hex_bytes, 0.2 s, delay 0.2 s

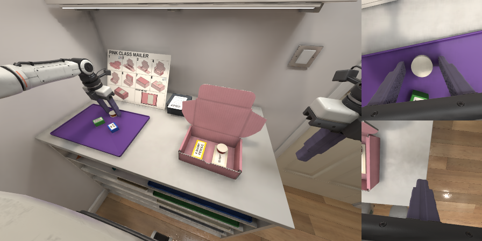R 346 304 182, 0 100 0, 94 0 -35, 0. L -379 426 526, 5 99 12, 93 0 -36, 68. Base. Head 17 43. Camera 451, 0 68 73, 100 0 0

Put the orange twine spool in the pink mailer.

800800800800800800FFD800800800800800800BC9800800800800800
